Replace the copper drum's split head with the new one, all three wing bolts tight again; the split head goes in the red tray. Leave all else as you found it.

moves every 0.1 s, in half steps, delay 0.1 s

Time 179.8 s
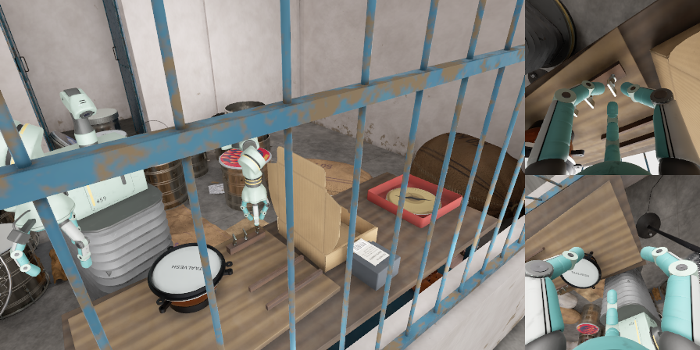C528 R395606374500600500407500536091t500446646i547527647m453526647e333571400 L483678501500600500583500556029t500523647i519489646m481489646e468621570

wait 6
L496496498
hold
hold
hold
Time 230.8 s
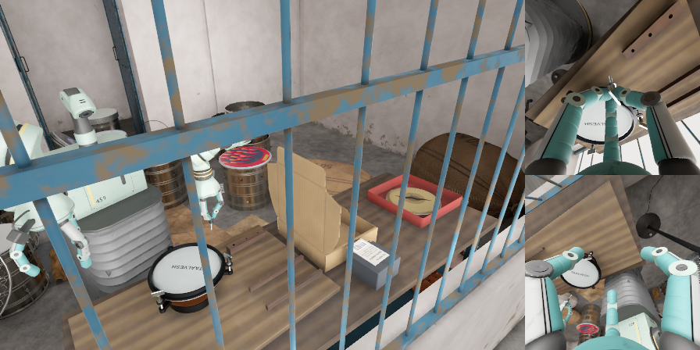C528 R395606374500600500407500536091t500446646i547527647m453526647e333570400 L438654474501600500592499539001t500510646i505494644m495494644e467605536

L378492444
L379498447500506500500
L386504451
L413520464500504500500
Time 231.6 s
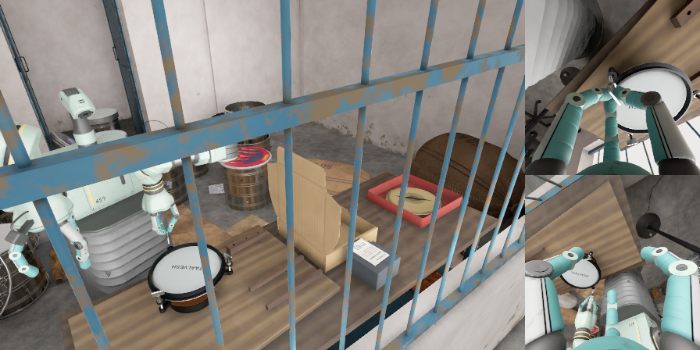C528 R394606374501600500407500536091t500446646i547527647m453526647e333570400 L411658462502600502593498536001t500510646i505494644m495494644e459608510

hold
hold
hold
hold
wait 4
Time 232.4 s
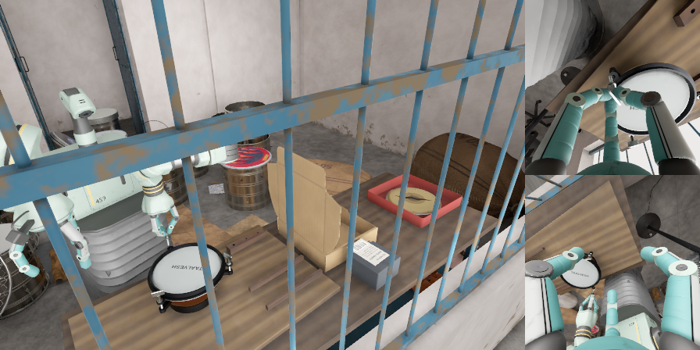C528 R394606374501600500407500536091t500446646i547527647m453526647e333570400 L411658462502600501593498535001t500510646i505494644m495494644e459608510

L501498503
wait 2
L500498504497500496500
L498498504496500491500
L498500504496500487500
L496500503495500484500
L498502504496500487500
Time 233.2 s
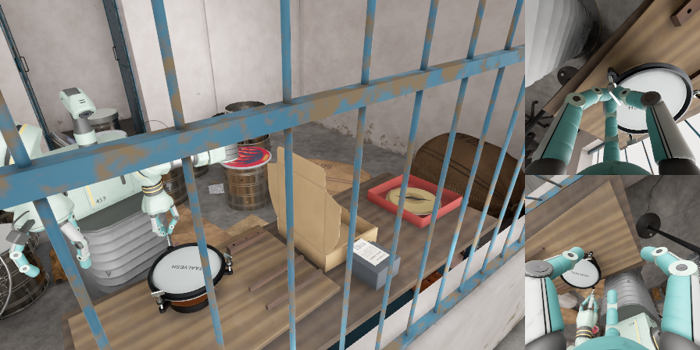C528 R394606374501600500407500536091t500446646i547527647m453526647e333570400 L411659462508600499593493536001t500510646i505494644m495494644e458607509

L498504504
L500508504
L498510504
L498510504
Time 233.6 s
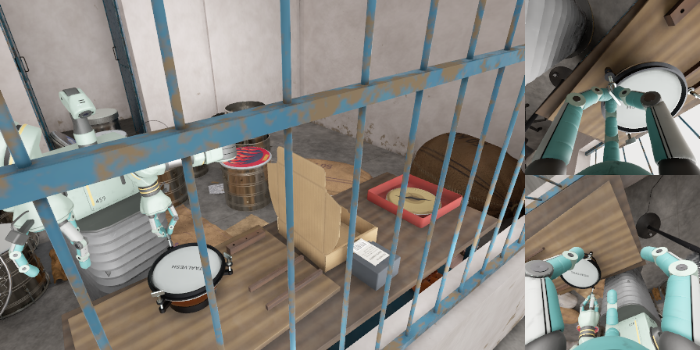C528 R394606374501600500407500536091t500446646i547527647m453526647e333570400 L411660462512599498593490536001t500510646i505494644m495494644e457607508

L499510502
L499498502
hold
hold
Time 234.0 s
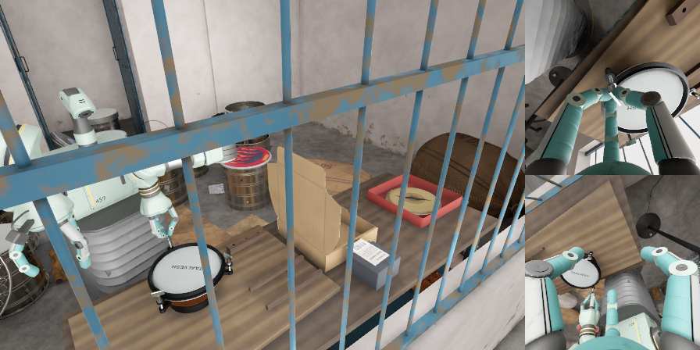C528 R394606374501600500407501536091t500446646i547527647m453526647e333570400 L411660462512599498593490536001t500510646i505494644m495494644e457607508

hold
hold
hold
L498490504
L500484504
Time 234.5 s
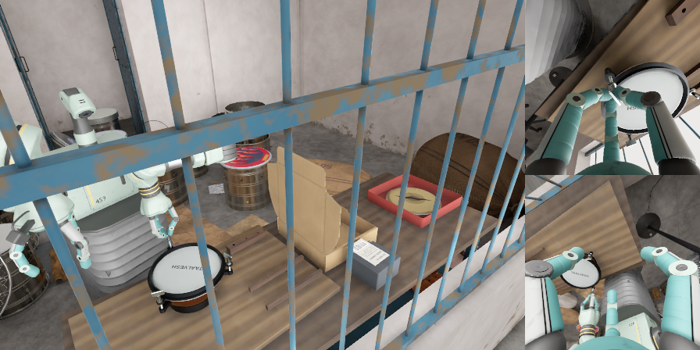C528 R394606374501600500407500536091t500446646i547527647m453526647e333570400 L411660462511599498593490536001t500510646i505494644m495494644e457607508

L500482504
hold
L499494502
hold
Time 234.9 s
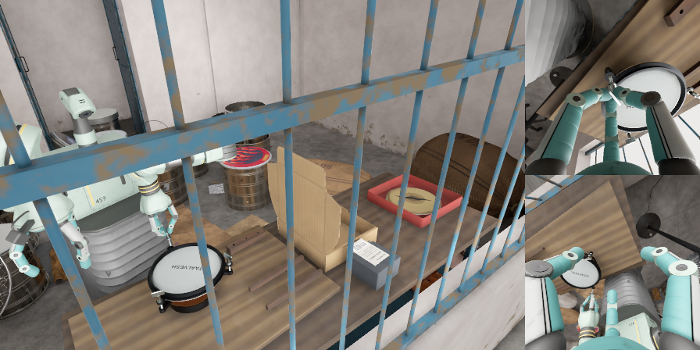C528 R394606374501600500407500536091t500446646i547527647m453526647e333570400 L411658462511599498593490536001t500510646i505494644m495494644e457605508

hold
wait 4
L498498504496500500500
L497500505491500500500
L497504505489500499500
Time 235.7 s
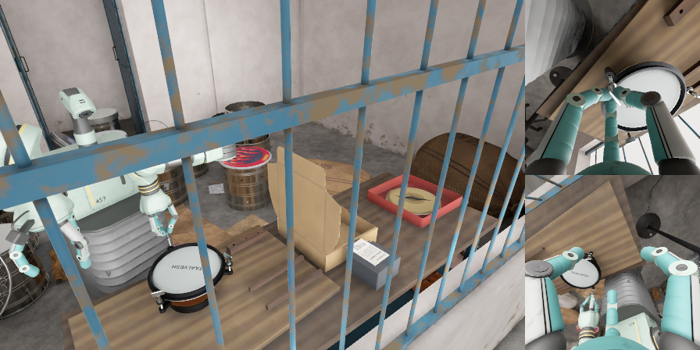C528 R394606374501600500407500536091t500446646i547527647m453526647e333570400 L411658462512599496593491536001t500510646i505494644m495494644e458606509

L499508506
L500510504
L501510503
L499510502
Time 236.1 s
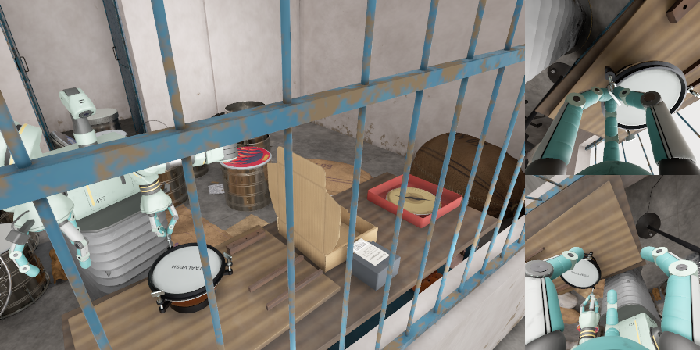C528 R394606374501600500407500536091t500446646i547527647m453526647e333570400 L411660462512599493593492536001t500510646i505494644m495494644e458608510

L499510502
L498510504
L498510504
L498510504
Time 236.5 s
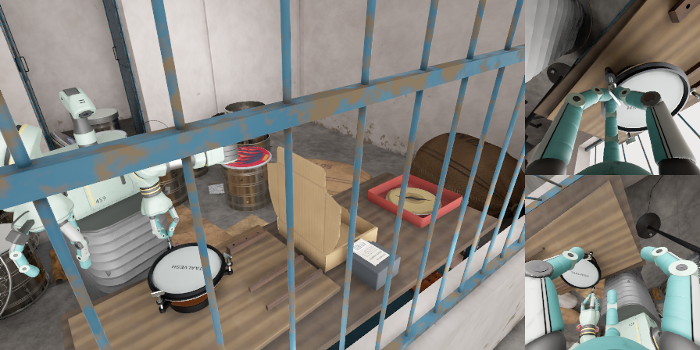C528 R394606374501600500407500536091t500446646i547527647m453526647e333570400 L411662462512599493593492536001t500510646i505494644m495494644e459609509

L499510502
L499510502
L499510502
L498510504
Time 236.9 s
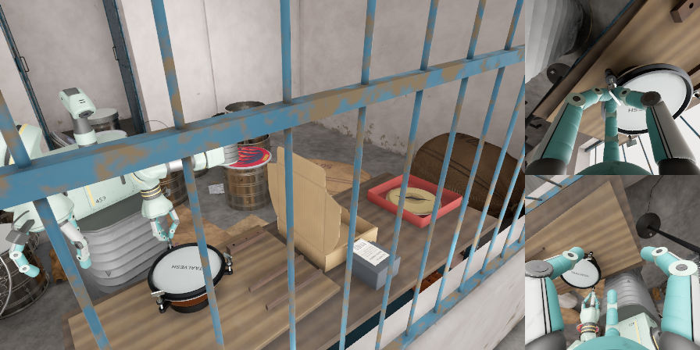C528 R394606374501600500407500536091t500446646i547527647m453526647e333570400 L411664462512599493593491536001t500510646i505494644m495494644e459611509

L498510504
L499510502
L499510502
L499508502
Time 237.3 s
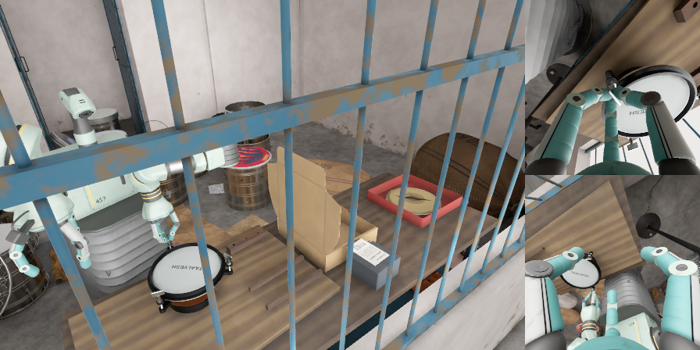C528 R394606374501600500407500536091t500446646i547527647m453526647e333570400 L411666462512599493593492536001t500510646i505494644m495494644e459612509

hold
hold
L499498502
hold
hold
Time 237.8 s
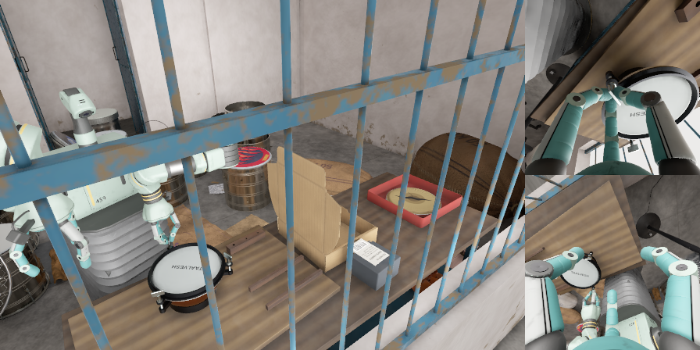C528 R394606374501600500407500536091t500446646i547527647m453526647e333570400 L411667462512599493593492536003t500511646i506494644m494494644e459613509

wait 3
Lt500486493i487509491m513509491
Lt500497498i497502498m503502498
Lt500501500i501500500m499500500
Lt500502500i502499500m498499500
Lt500503500i503499500m497498500
Lt500506499i505498500m495498500
Lt500516499i516493501m486493501
Lt500515500i517492502m485493502
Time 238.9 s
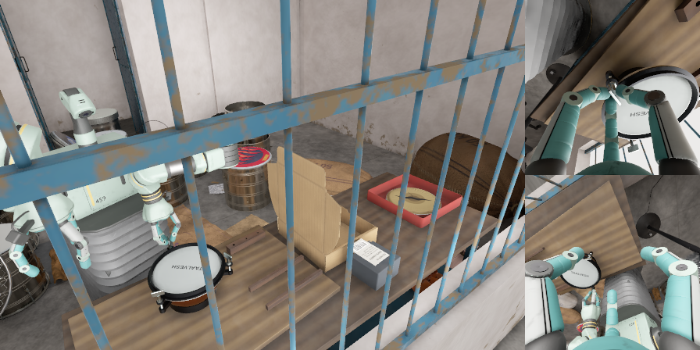C528 R394606374501600500407500536091t500446646i547527647m453526647e333570400 L411667462512599493593491536016t500518646i512491644m488491644e459613509

Li513494502
Lm493497502
L498496499503500504500
L496494491510500516500
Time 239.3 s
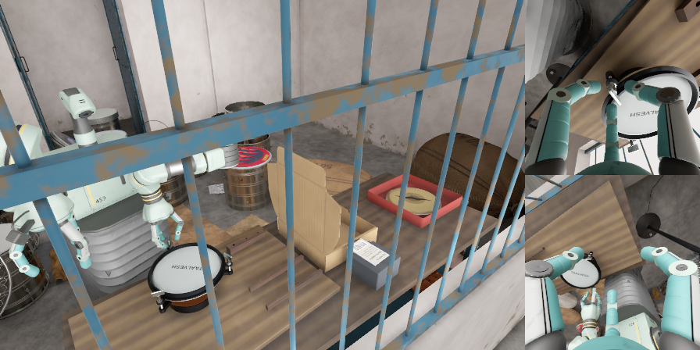C528 R394606374501600500407500536091t500446646i547527647m453526647e333570400 L411667462511599494593492536041t500529646i524486646m476485647e459613509

L494492481514500525500m499500500
L489492477511500522500
L486494475
L484496478
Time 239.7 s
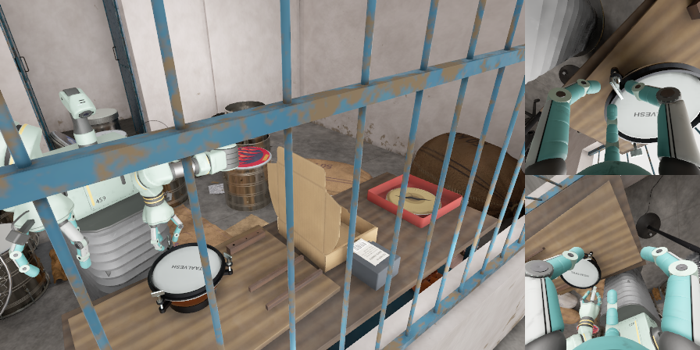C528 R395606374500600500407500536091t500446646i547527647m453526647e333570400 L409666458500600500593500536041t500529646i524486646m476485647e458615507

L480498481
L476498486500500500500
L470498489t500498500
L464498500t500496500
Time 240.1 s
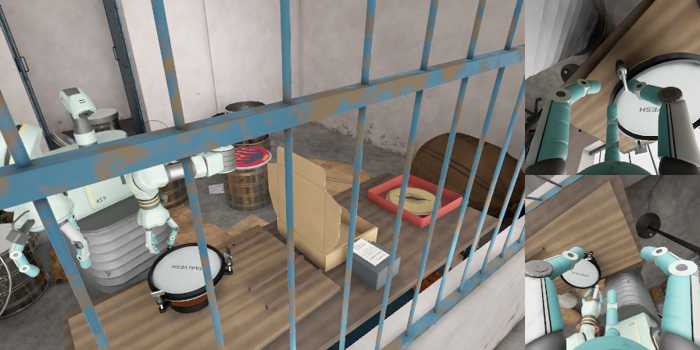C528 R395606374501600500407500536091t500446646i547527647m453526647e333570400 L405666455500600500593500536044t500533647i524486646m476485647e456615503

L462498512
L468498527t500494499
L479498537t500494499
L494498542
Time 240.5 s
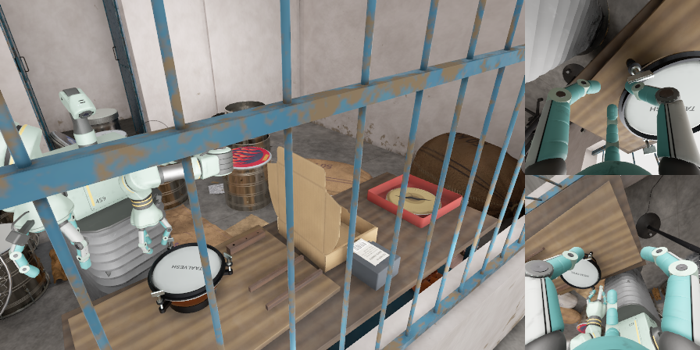C528 R394606373501600500407500536091t500446646i547527647m453526647e333570400 L400666459500600500594500535039t500526646i524486646m476485647e455615501

L510498543
L523498534500500500500t500501500
L533500524t500503500
L537500507t500504501
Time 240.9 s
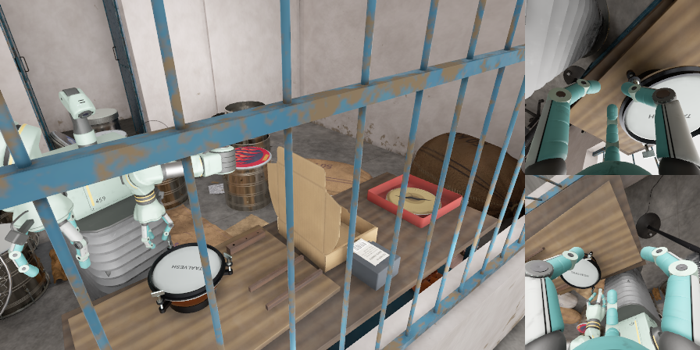C528 R394605374501600500407501536091t500446646i547527647m453526647e333570400 L403666463500600500594500535037t500523645i524486646m476485647e458616506

L537500494t500506501
L531498480t500507502
L522498471t500508502
L509498464
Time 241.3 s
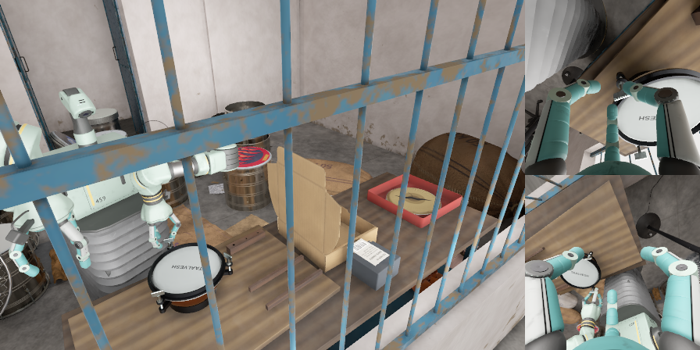C528 R394606374501600500407500536091t500446646i547527647m453526647e333571400 L408667461500600501593500536041t500529647i524486646m476485647e459615508

L494498463t500504501
L479498467t500501500
L468498479t500499499
L462498492500502500500t500496499
